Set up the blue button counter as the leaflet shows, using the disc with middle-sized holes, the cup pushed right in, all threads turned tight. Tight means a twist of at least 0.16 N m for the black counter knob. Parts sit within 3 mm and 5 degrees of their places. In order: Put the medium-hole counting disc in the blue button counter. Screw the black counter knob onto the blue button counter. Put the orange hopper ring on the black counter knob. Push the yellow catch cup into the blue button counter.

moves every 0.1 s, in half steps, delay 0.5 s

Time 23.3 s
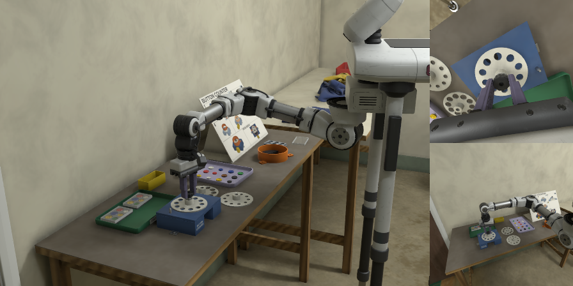C519 R471675628500600500433500426029e522617701

R500506500500620500500
R499506498500620500500
R500506500498622501500
R500506500498622501500
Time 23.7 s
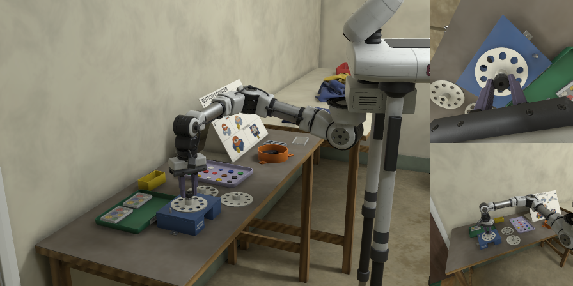C519 R471675628500600501403500477029e523614701

R500506500500620500500
R500506500500620500500e499496498
R500506500500620500500
R500506500500622500500e501494497
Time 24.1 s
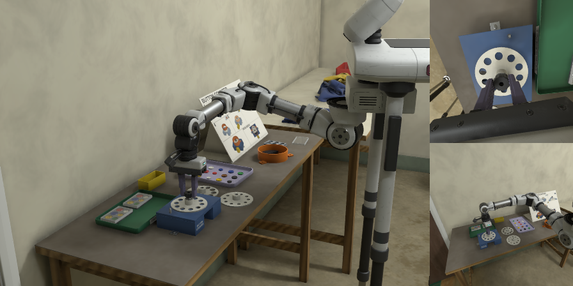C519 R471675628500600500417500556029e524610700

R500506500500620500500e498506501
R500506500500620500500e499508503
R500506500500620500500
R500506500500622500500e498506501
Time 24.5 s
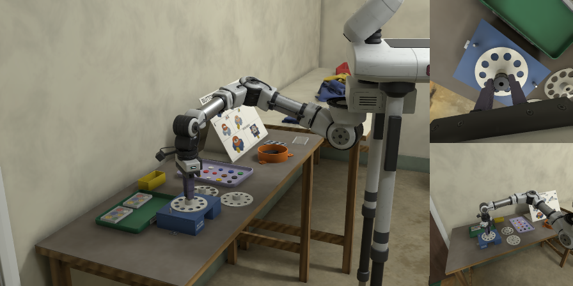C519 R471675628500600500485500599029e524607699

R500506500500622500500
R500506500500620500500e500500500
R500506500501612502511
R500506500500574500500
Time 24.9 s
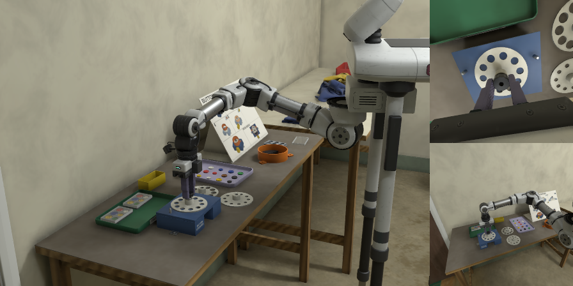C519 R471675628500600500562500578029e524607699

R500506500500532500500
hold
hold
hold
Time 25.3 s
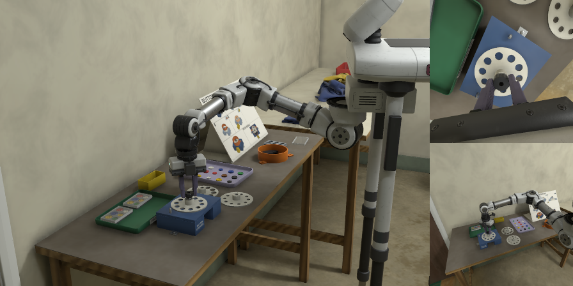C519 R471675628500600500600500507029e525606699

R500498500500494500500
R500498500500454500500
R500500500500410500500
R500500500500386500500
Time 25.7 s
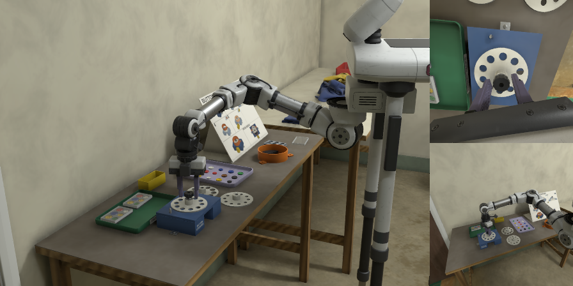C519 R471676628500600500599500484040e525605699

R499500498500380500500
R498500501500380500500
R500502500500380500500
R500502500500380500500
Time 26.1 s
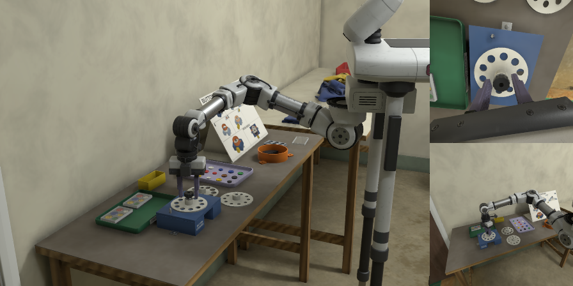C519 R471676628500600500600500504040e524607699

R500500500500378500500
R500500500500378500500
R500500500500380500500
R500500500500380500500
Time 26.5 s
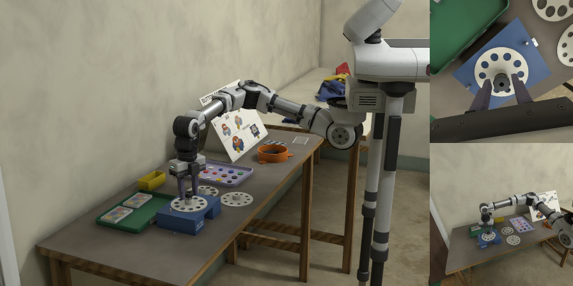C519 R471676628500600500565500576040e523612700

R500500500501380502500
R500500500500380500500
R500500500500380500500
R498500501500378500500
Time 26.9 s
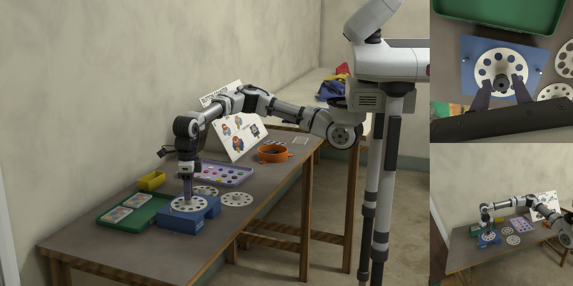C519 R471676628500600500486500599040e522616701

R500500500500378500500
R500500500502380499500
R500500500502380499500
R500500500500380500500
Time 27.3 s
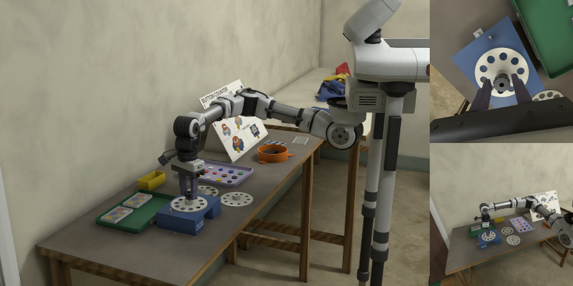C519 R471676628500600500418500557040e522619701

R500500500500380500500
R500500500500380500500
R500500500500378500500
R500502500500378500500
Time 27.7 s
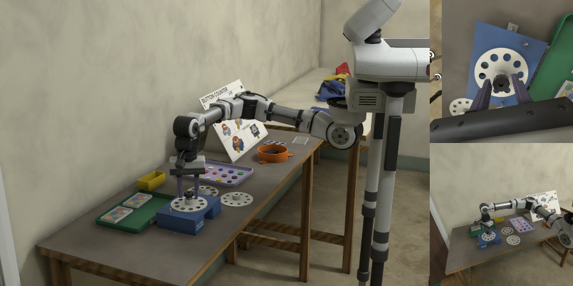C519 R470676628500600501406500466040e521622701

R500500500502386499500
R502500499502426499500
R500500500500470500500
hold
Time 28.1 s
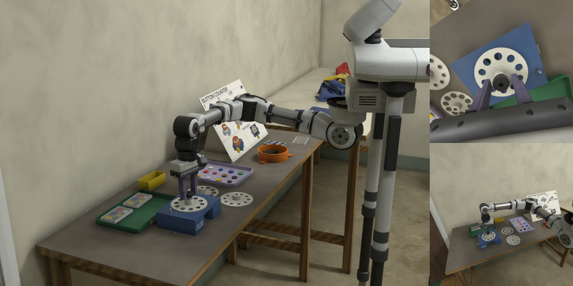C519 R470676628500600500452500412040e521624702

R500500500500500500461
hold
hold
hold
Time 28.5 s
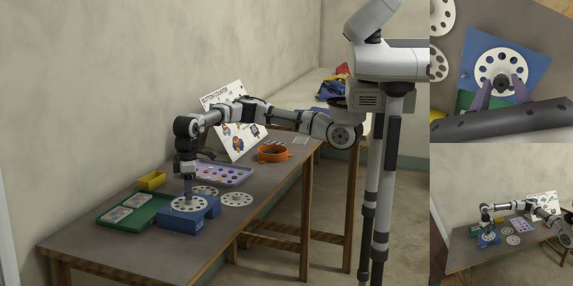C519 R471676628500600500515500401040e521625702

hold
hold
hold
hold
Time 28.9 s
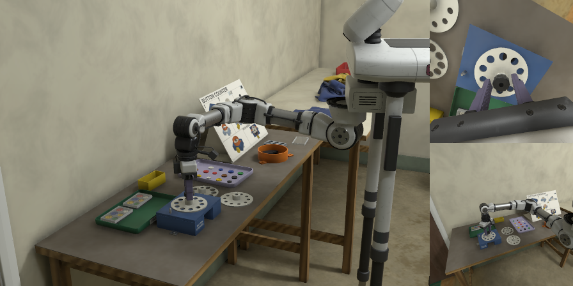C519 R471676628500600500515500401037e521625702

R500500500500546500500
R500500500500594500500
R500500500500620500500
R500500500498620501500e500496500
R500500500498620501500
R500500500500620500500
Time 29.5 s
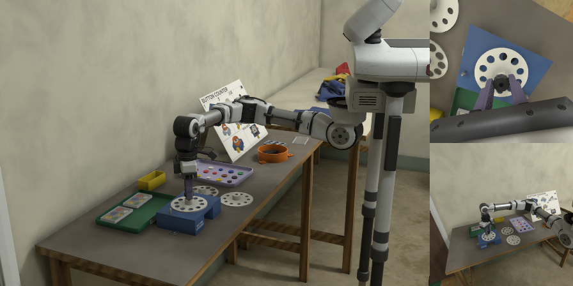C519 R471676628500600500514500401029e521625702

R500500500501620502500
R500500500499622503500
R500500500498622501500
R500500500498620501500
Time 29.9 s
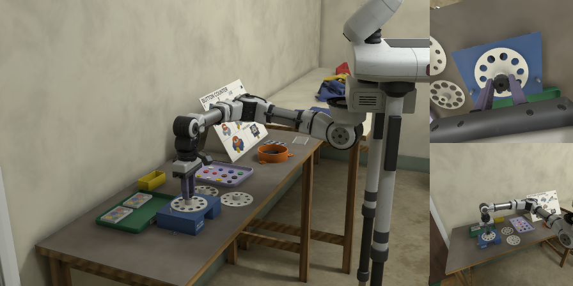C519 R471676628500600500430501428029e521623702

R500500500501620502500
R500500500501622502500
R500500500501622502500
R500500500501620502500e502490499
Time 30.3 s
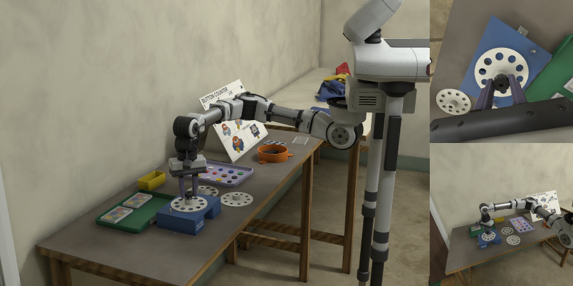C519 R471676628500600500400500494029e522621702

R500500500501620502500
R500500500501620502500
R500502500501622502500
R500502500500622500500
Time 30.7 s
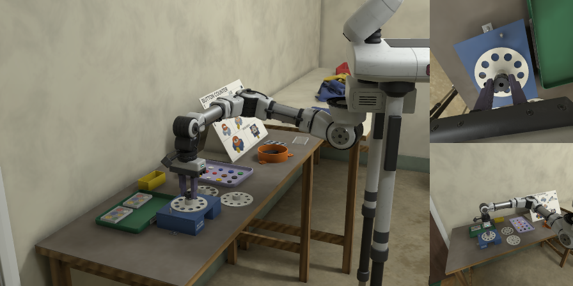C519 R471676628500600500429500570029e522617701

R500502500500620500500
R500502500500620500500
R500502500500620500500
R500502500500622500500
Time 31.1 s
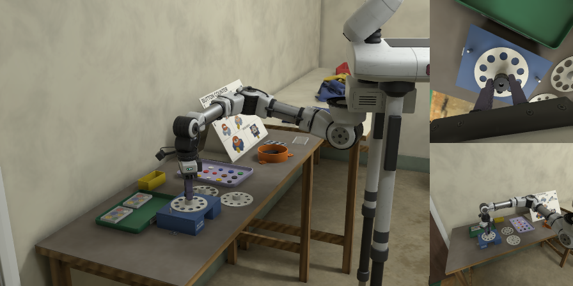C519 R471676628500600500504500600029e523615701

R500502500500622500500
R500502500500614500510
R500502500500574500500
hold
